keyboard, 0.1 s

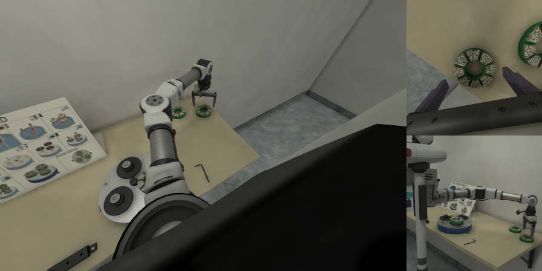R 4 536 658, -1 100 1, -100 -1 6, 110. Base. Camera 604, 0 79 61, 100 0 0

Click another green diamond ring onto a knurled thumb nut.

> a1 f13
